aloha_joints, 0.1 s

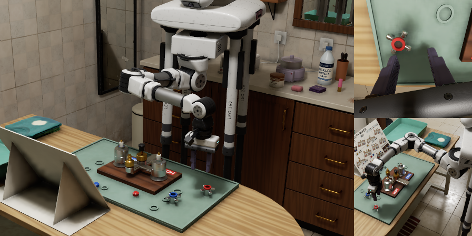R joints 27 99 -90 100 -80 88 74, 711 201 116, -1 0 -100, -3 -100 0, 44. Torso joints 606. Base. Camera 2271 661 935, -88 -31 -36, -35 94 3
[0.479, 1.736, -1.576, 1.747, -1.398, 1.539, 1.299, 0.40, 0.606, 0.000, 0.000, 0.000]

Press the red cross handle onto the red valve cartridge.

[0.413, 1.707, -1.621, 1.715, -1.443, 1.498, 1.342, 0.40, 0.606, 0.000, 0.000, 0.000]
